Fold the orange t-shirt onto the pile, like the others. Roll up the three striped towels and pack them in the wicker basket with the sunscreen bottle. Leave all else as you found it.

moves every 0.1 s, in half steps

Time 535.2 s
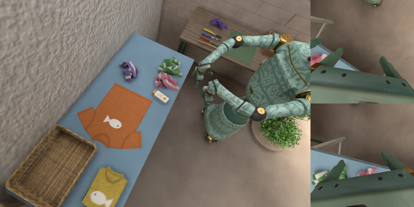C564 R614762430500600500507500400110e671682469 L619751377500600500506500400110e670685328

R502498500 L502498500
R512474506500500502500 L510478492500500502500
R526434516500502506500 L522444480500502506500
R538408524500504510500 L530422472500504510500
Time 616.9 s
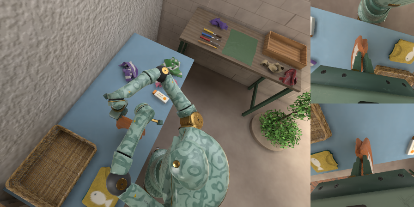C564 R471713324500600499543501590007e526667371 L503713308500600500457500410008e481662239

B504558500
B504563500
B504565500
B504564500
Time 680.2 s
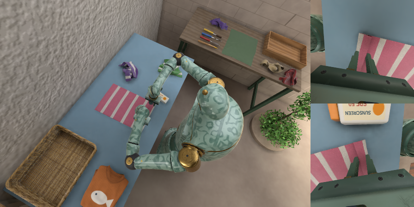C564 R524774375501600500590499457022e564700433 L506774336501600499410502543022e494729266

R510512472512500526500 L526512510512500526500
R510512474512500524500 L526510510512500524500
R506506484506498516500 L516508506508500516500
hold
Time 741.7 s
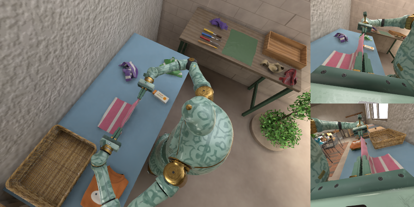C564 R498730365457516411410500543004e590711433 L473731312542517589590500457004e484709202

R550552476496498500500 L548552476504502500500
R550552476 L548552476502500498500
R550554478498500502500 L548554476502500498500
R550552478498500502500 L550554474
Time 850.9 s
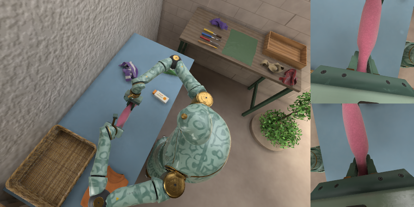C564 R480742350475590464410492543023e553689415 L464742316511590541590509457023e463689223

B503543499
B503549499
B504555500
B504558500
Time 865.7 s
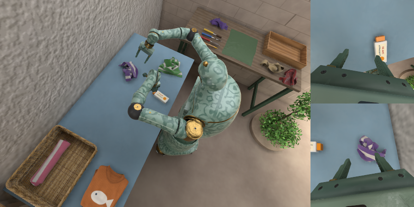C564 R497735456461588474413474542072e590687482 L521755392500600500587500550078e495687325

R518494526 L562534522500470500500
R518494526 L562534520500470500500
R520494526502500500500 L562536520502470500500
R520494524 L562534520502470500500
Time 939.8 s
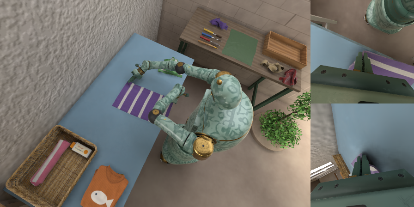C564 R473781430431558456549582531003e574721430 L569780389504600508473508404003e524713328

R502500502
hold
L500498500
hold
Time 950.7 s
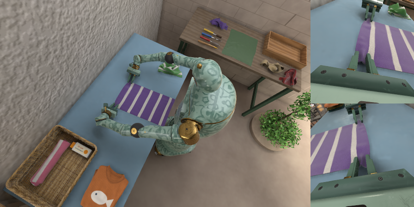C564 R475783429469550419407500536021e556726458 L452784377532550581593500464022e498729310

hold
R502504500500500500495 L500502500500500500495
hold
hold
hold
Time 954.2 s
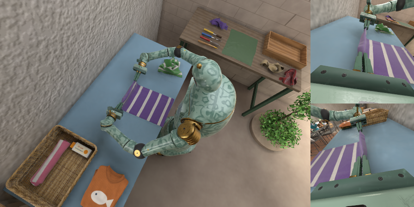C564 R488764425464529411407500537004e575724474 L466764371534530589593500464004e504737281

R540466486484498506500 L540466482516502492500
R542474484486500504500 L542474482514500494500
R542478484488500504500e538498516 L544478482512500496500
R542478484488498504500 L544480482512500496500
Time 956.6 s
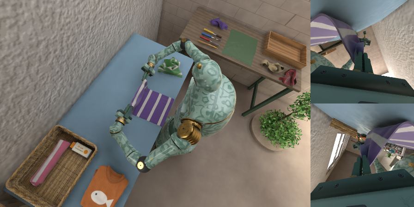C564 R503755419464512407580555476004e585711483 L482755365536512592425444537004e509732262

R500498500472510430500 L502498498472492428500
R502498500474508434500 L502500500474492434500
R502500500484506460500e490486500 L500500500482494460500
R500500500496502488500
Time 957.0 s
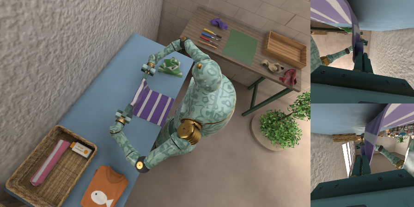C564 R504755419464512408592517466004e583708483 L482755365536512592409483538004e508730261

R502498500500500498500 L500500498500500498500
R502498500
L502498500
L502498500
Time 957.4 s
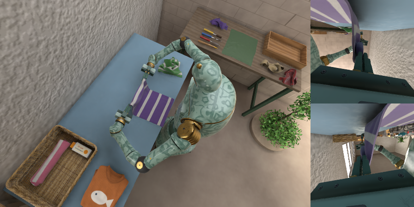C564 R504755419464512408592517466004e583707483 L482755365536512592409483538004e508730261

hold
hold
R500496498490502486500 L502496500496498484500
R498492494482504472500 L502492502494498468500
R498490494480504468500 L500490502492498464500
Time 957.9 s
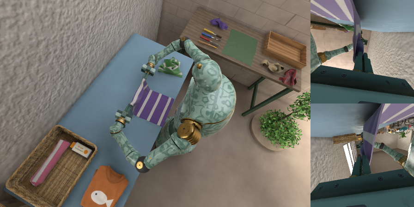C564 R503754418464510407593505464004e582707483 L482754365537510593407494537004e508730262

R498490494480502466500 L500490502490496462500
R500494496478504452500 L502494500484494448500
R500496498474506436500 L502496498476494434500
R502498500472506430500 L500498500472496428500
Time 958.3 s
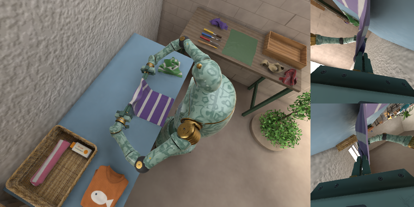C564 R503753418464507407586465463004e580706482 L482753365536507593412535532004e507729261

R502500500470506428500 L500500500472496428500
R500500500470504428500 L502498500472496428500
R500498500472504428500e492490498 L502498500472494428500
R502500498472506428500e500498500 L500500500470494428500
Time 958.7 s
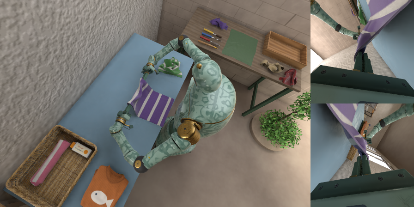C564 R503753418464507407551418474004e578703482 L482753365536506593445582516004e506726261

R502500500474506434500e502500500 L500498498472496434500
R500498500484502460500 L502498498484498460500
R500498500494500486500 L502500500494500486500
L500500500
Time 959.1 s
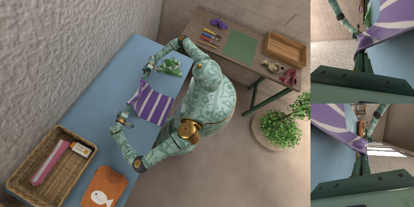C564 R503753417464507407522404485004e577703482 L482753365536507593473596503004e504724262

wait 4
L502498500
hold
hold
R502500500488504468500e504502502 L502500498488496468500
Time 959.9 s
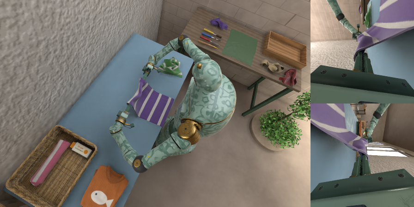C564 R503753418464507407522404484004e578703482 L482753365537507593473596503004e504723262

R502500500476506436500e502502502 L502500498476494436500
R502498498470506428500e500500500 L502498500472496428500
R500498498470504428500 L500498500472496428500
R500500500472504428500e496498498 L500498500470496428500
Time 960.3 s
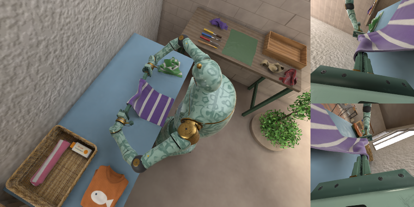C564 R503753417464507407470405505004e577702482 L482753365536507593525595484004e503721262

R500498500472506430500 L502500500472496430500e486472506
R502498500474506434500 L504498502474496436500e472446516
R502498500476504442500 L502498502476496442500
R500500500482504456500 L498500498480496456500
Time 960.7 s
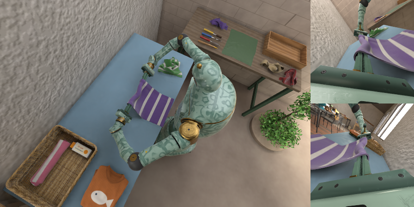C564 R503753418464507407433429521004e576700481 L483753365537506593564571470003e497710265

R500500500492502478500 L498500496490498480500
L500500498
hold
L502500500500500500500
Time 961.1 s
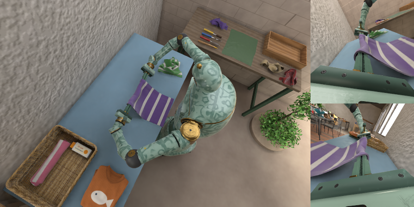C564 R503753417464507407423441526004e575699481 L482753365536507593574559467003e496705267

hold
hold
R502498500500500498500
L500498500500500498500
hold
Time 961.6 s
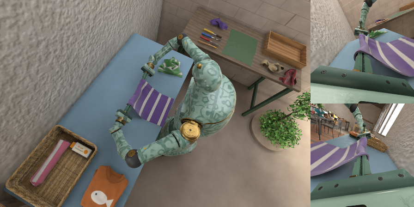C564 R503753418464507407423442526004e575699481 L482753365536507593574559467003e496705267

hold
L502500500
hold
R498504500 L500502500498500500500
R494520502504500496500 L494518502494500502500
R490534504510500494500 L488534504488500502500
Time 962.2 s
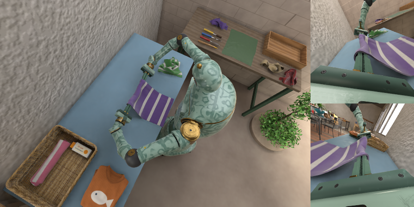C564 R502755418464509407422442525004e574700480 L482755365536509593574558466003e495705269

R488540504512502492500 L486540504486498502500
R486540506512502492500 L486540506486498502500
R488538506512500492500 L488540504486498502500
R488540506512500490500 L488540504484500502500
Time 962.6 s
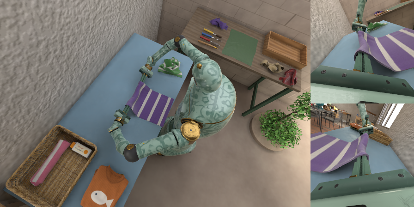C564 R499764419464519409419445520004e569701478 L479764366535519592573555460003e493705275

R488540506514502490500 L488540506482500502500
R488540506516502490500 L488538506482498502500
R488538506516502488500 L488538504480496502500
R488538504516502486500 L488538504480498502500
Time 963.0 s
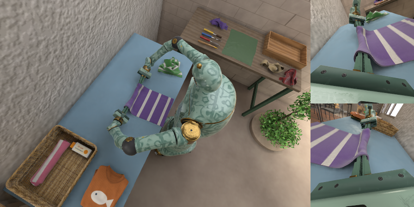C564 R497773420465532412415450515004e565702474 L476773367534532589573550454003e490702283

R488538506514502488500 L488538504482498502500
R492536504512502492500 L490536504484498502500
R496520502508502496500 L496522502
R500506500
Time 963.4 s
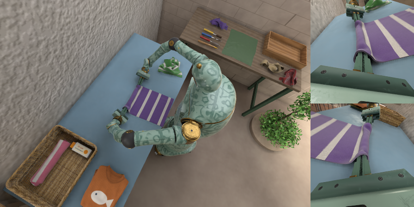C564 R495780421467541415412454512004e559701470 L474780368533541585573546449003e489701291

hold
L502498498500500502500
hold
L500498500
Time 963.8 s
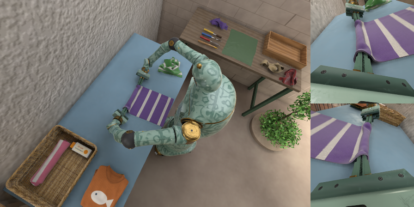C564 R494780421466541415412454512004e559701470 L474780368532541585573547450003e489701290

hold
R502500500500500500510
R502500500500500500506
R500498500
R502494506502498502500
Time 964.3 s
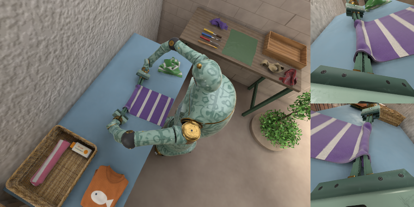C564 R495780421466541415412454513009e559701470 L474780368533541585573547450003e489701290

R506490516504496504500
R508486522504496508500
R510486522504496510500
R510486520504494510500
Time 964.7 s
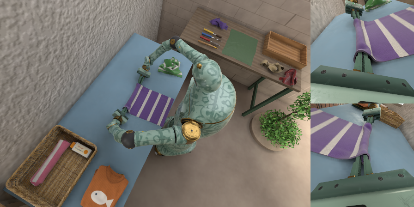C564 R496778425466542416415449508009e561699472 L474780368533541585573547450003e489701290

R510488520504494510500
R508484518506494514500
R504472510506490518500e522492516
R502466506508488522500e524490518
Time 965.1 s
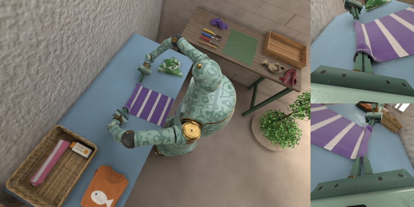C564 R497774429467542416420440501009e565697475 L474780368533541585573547450003e489701290

R502466504508488524500
R502466504508488524500
R504466504508488522500
R504466504508488522500
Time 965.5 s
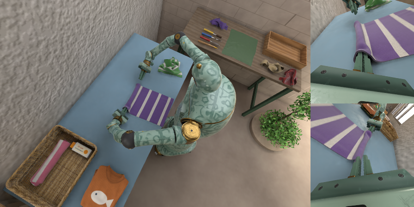C564 R498766430467542415433427490009e569693478 L474780368533541585573547450003e489701290

R504468504506488524505e522496512
R502476502512482538500e526508514
R502490502522472558504e524518512
R500496500528466572500e522526510
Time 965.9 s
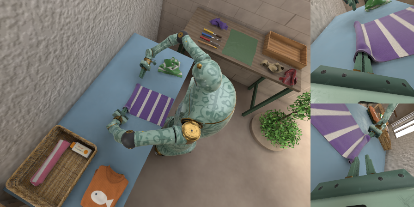C564 R498762431467541415461412473018e574695481 L474780368533541585573547450003e489701290

R500498500530464576504
R502500500530464576500
R502500500530464574505
R500498500530464574500
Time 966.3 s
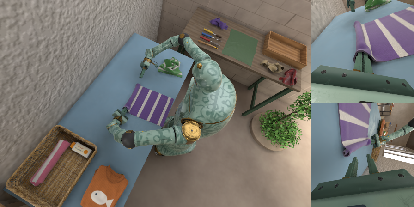C564 R498762431466541415524417450027e578700482 L474780368533541585573547450003e489701291

R500498498530462576504
R502498498530462576500
R502500500528464576504
R500500500528464576500
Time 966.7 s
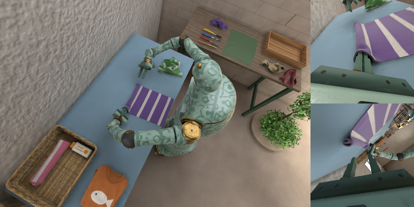C564 R498762431467540415577459451035e580704483 L474780368533541585573547450003e489701291

R500500500530464574505
R502498500530464576500
R502498500530464576504
R500498500530464576500
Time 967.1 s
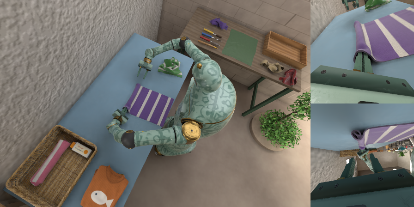C564 R498762431467541415594520473044e582708483 L474780368533541585573547450003e489701291

R500498498530464578504e504510500
R500500498530462578500
R500498500532462580505
R502500500530462580500
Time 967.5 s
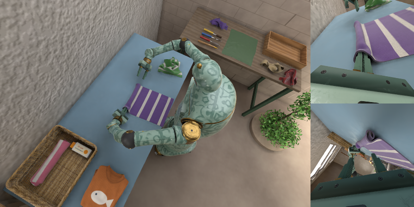C564 R498762431467541415567574509053e583711482 L474780368533541585573547450003e489701291

R502500500530462578504
R500498498532462578500
R500498498530462580504
R502498500530462580500
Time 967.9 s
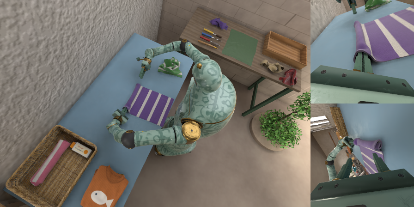C564 R498761431467541415515591538061e585714482 L474780368533541585573547450003e489701291

R502500500530462578505
R500500500530462578500e502510498
R500500498532462580504
R500498500532462580500
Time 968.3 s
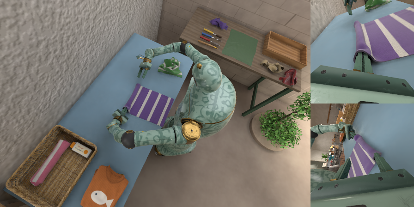C564 R498762431467541415443563553070e586717482 L474780368533541585573547450003e489701290

R502498500530462578500
R500508492526468562500
R496524482522478538500
R492532476518486524500
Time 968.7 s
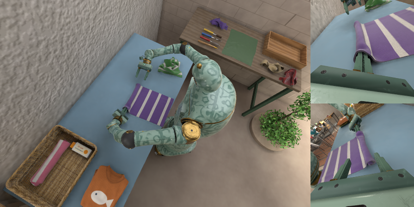C564 R498764429468543416412519544070e585720480 L474780368532541585573547450003e489701290

R492536474516488520500
R492536474518488520500
R492534474518486520500
R496524482512490514500
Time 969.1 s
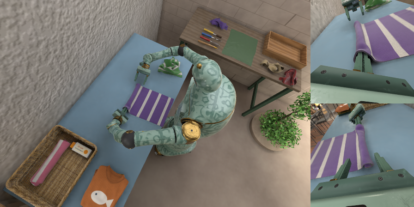C564 R496772423469549419406499535070e582723478 L474780368533541585573547450003e489701290

R498510492506496506500
R500500498502500502500
R502498500
R502498500500500500496
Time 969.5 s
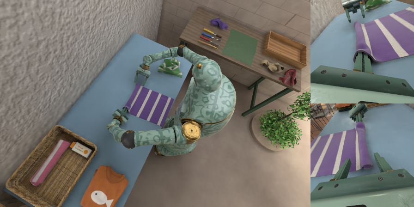C564 R495774422469550419406495534070e581724477 L474780368533541585573547450003e489701290

R498504500
R492514498500500502495
R490522496
R490522496
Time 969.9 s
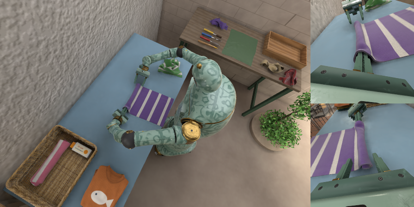C564 R494776422468550419406495534062e580726476 L474780368532541585573547450003e489701290

R492520498502498502500
R496518496
R498518496e492502494
R500518498
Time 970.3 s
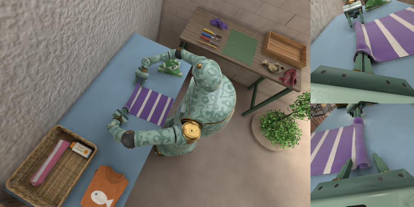C564 R493781421469550419406494533062e577727473 L474780368532541585573547450003e489701290

R500512498
hold
hold
R502500500500502500491
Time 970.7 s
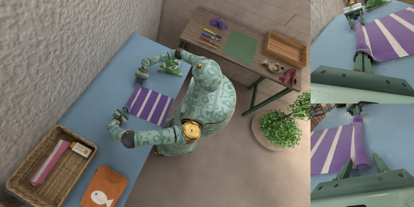C564 R492783421469550419406494533062e577728473 L474780368533541585573547450003e489701290

hold
R500500500500500500500
R500500500500500500491
hold
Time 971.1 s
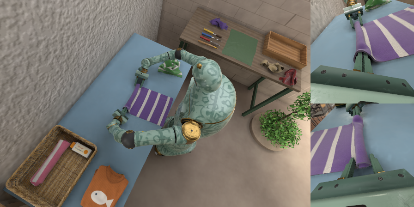C564 R492783421468550419406494533044e577728473 L474780368533541585573547450003e489701290

hold
R500500498500500500490
R500500498500500500490
hold
hold
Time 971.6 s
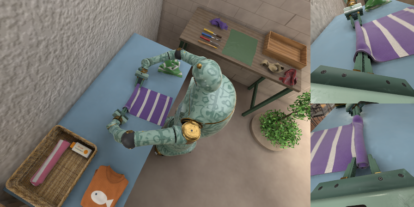C564 R492783421468550419406494533034e577728473 L474780368533541585573547450003e489701290

R500500500502500500490
R500500500502500500490
R500500500500500500500
hold
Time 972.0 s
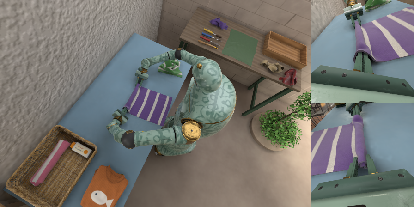C564 R492783421468550419406494533024e577728473 L474780368533541585573547450003e489701290

hold
R502498500500500500493
hold
hold
